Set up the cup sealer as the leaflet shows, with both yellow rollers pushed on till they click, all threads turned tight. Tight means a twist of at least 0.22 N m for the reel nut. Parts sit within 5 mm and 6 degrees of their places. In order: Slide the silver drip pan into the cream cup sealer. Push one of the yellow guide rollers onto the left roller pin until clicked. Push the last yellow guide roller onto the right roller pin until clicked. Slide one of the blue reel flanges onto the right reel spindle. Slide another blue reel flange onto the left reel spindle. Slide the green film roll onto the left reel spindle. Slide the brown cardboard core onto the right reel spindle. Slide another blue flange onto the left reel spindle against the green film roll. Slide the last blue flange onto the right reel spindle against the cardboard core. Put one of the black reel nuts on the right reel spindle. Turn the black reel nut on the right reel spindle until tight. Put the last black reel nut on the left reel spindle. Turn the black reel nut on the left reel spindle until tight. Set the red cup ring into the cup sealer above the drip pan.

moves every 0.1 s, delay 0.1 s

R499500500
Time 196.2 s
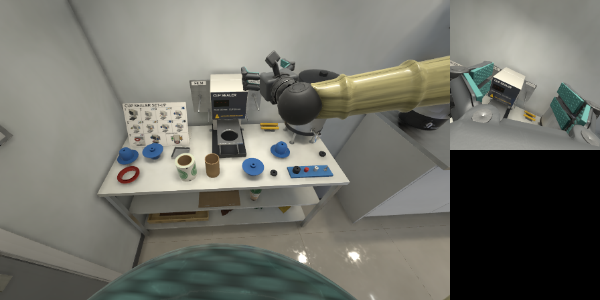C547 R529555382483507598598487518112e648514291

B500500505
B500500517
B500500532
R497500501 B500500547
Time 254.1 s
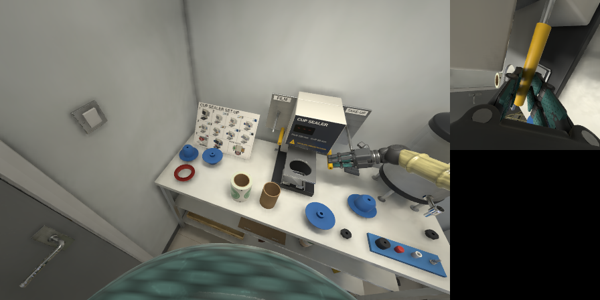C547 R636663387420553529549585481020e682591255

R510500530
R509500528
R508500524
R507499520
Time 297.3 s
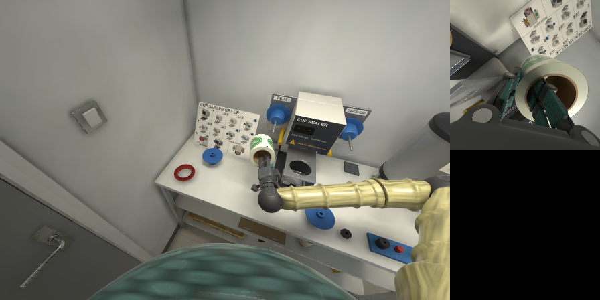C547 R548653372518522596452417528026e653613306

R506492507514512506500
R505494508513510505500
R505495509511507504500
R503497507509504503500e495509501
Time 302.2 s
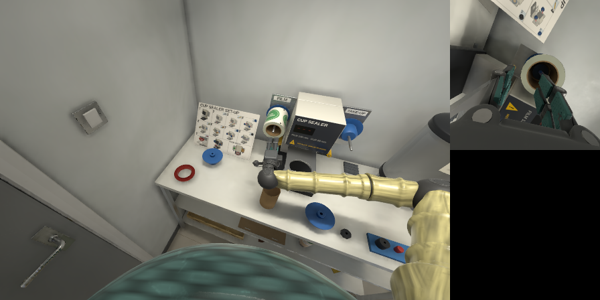C547 R561652396526515595490402518050e658614300

R502505472488495525500e525490466
R502506472488495525540e525489464
R503507471488496525540e524489462
R503507471489497525540
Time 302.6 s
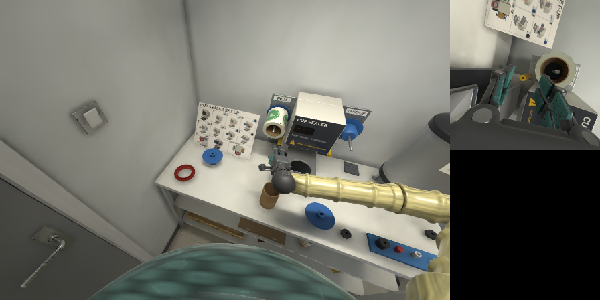C547 R562654383508538592525410535056e668609285

R503509470489498525538
R502511470489498524500
R502513468489499525500
R503515467490500525500
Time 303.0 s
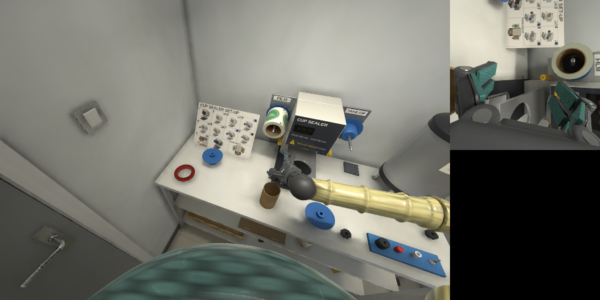C547 R563659369489553584554432550104e677604268

R503518466490500524500
R502521465490500524500
R502524466490501523500
R501526468490502522500
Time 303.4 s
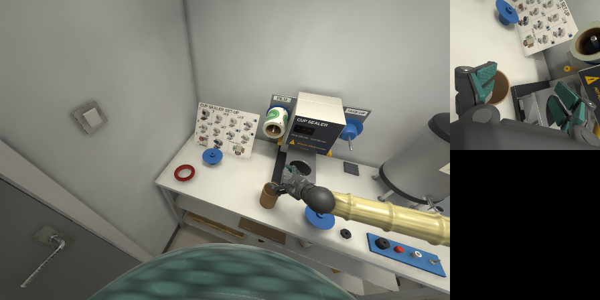C547 R564667354469557576574464557104e682600250

R500526474490503520500
R500525481491503517500
R499518491493503511500
R498511497495502506500
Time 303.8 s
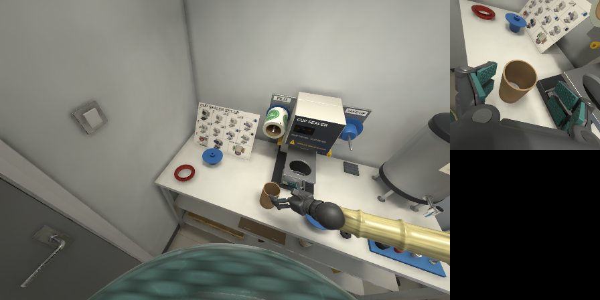C547 R564678344457557570583494556104e683600244

R498505500497501503500e500504499
hold
hold
hold
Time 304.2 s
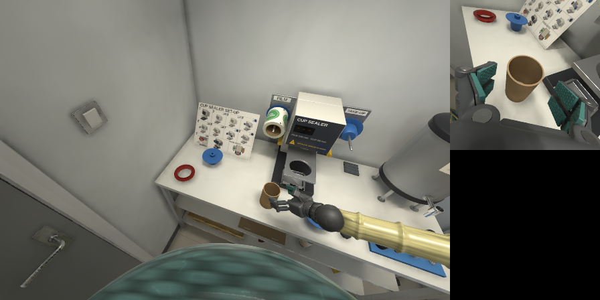C547 R563680344455558569584500555104e683601243

hold
R495506505
R490512509500499501500
R488515513
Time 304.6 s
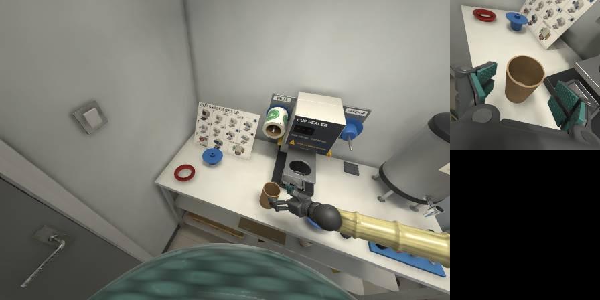C547 R561682346455557568583500555104e682604247

R489516515
R489517515
R489516514
R491512511
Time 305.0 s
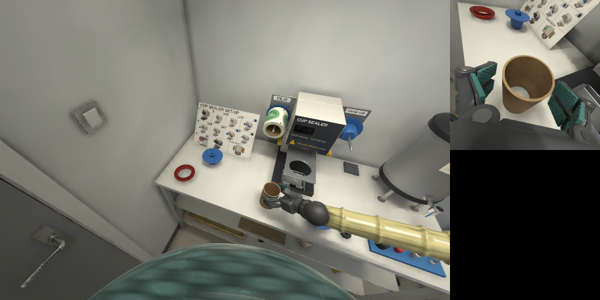C547 R556690352454557568583500556104e678612255

R495508508
R497504504
hold
hold
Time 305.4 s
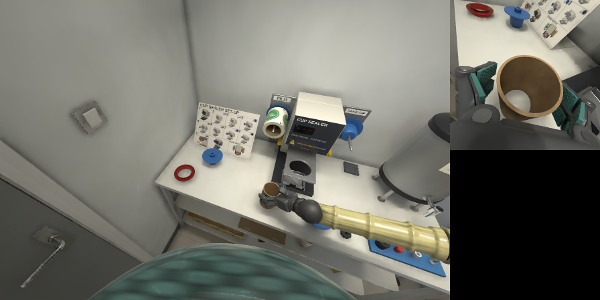C547 R555692355454557568583500555104e677614258

R499500500500500500477
hold
hold
hold
R500499500500500500497
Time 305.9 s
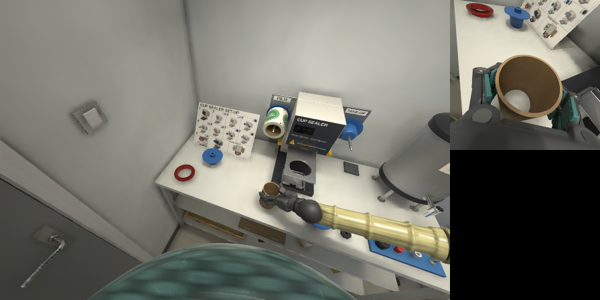C547 R555692355454557568583501555081e677614258

hold
hold
R499500499500500500496
R499500499500500500509
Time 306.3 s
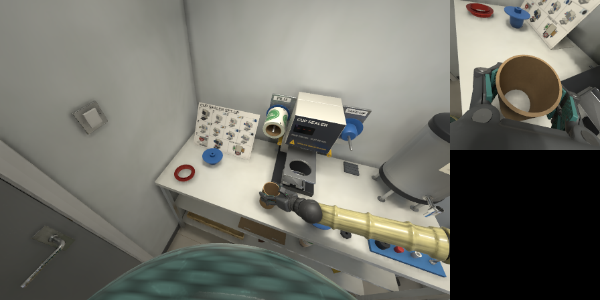C547 R555692355454557568583501555080e677614258

R500498500500500499490
R500491500502498497500
R500483499503495494500
R501476496504489490505
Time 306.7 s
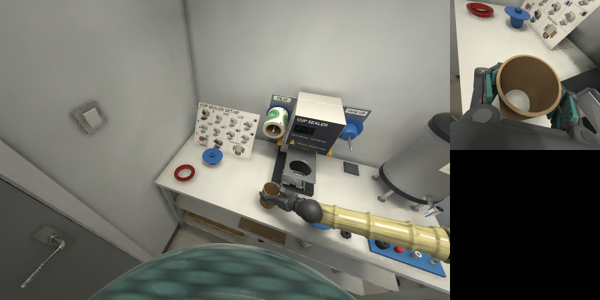C547 R555690354455557568582497557078e678611258

R502471493505484488500
R505470491505483488500e509470489
R508471488504484489496e509472483
R509477489504487491500
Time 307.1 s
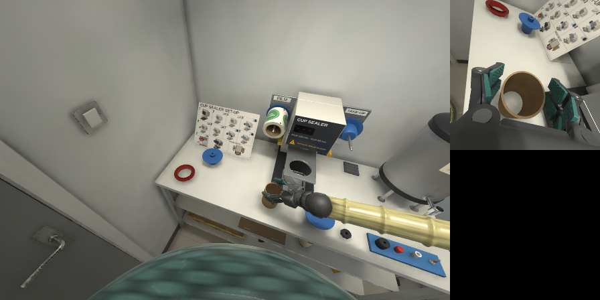C547 R558676350450561561562477575083e681598253

R505488494502493496500
hold
hold
R501502499499503502526
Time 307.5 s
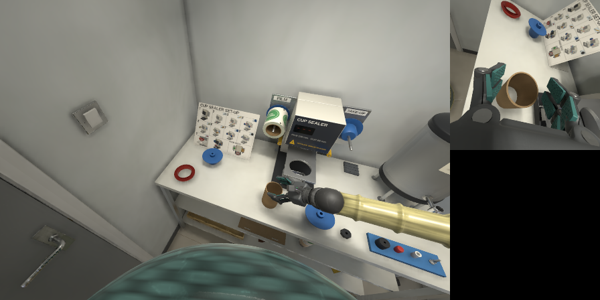C547 R559673349448562559557474578080e682595251

R503504498498507505500
R505505498497509507500
R506506498496510508500
R506508498496511508500
